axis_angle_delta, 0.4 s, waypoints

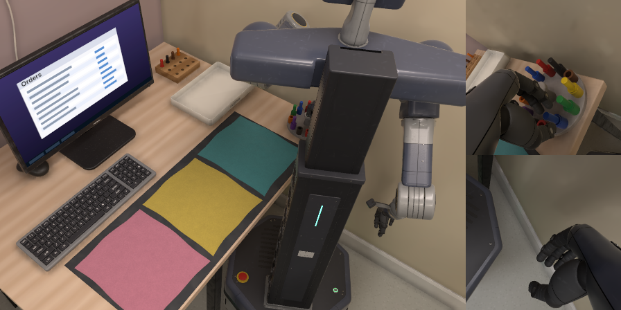R 62 -290 503, -30 1 -96, 96 0 -30, 30, tips 15 24 125, 21 69 125, 4 69 125, -12 70 122, -28 72 109. L 275 -20 792, 5 4 -100, -89 -45 -6, 19, tips 15 -30 124, 24 -64 126, 6 -64 126, -10 -40 66, -21 -40 59. Base. Camera -862 182 1843, 66 6 -74, 13 -99 4

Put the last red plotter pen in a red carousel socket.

right position: 0.0 0.0 0.0; gripper: 3.0; thumb: 0.0 0.0 0.0; index: 0.0 0.0 0.0; middle: 0.0 0.0 0.1; ring: 0.0 0.1 0.0; little: 0.1 0.0 0.0
left position: 1.2 2.4 3.1; gripper: 1.9; thumb: 0.0 0.0 0.0; index: 0.0 0.0 0.0; middle: 0.0 0.0 0.0; ring: 0.0 0.0 0.0; little: 0.0 0.0 0.0
base: 0.0 0.0 0.0
